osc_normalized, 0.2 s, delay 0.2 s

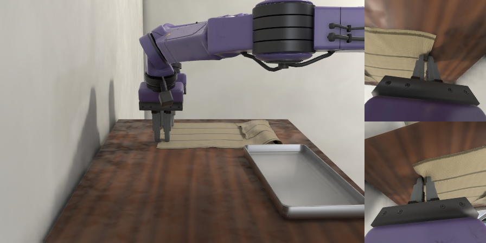R 632 -85 16, -4 25 -97, -98 -18 -1, 11. L 610 50 16, 5 -26 -97, 98 18 0, 12. Base. Camera 352 1039 280, 20 -95 -22, -98 -21 0

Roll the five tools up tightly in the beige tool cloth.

[-0.015, -0.001, 0.000, 0.000, 0.000, 0.000, 0.89, -0.011, -0.001, 0.001, 0.000, 0.000, 0.000, 0.88, 0.000, 0.000, 0.000]
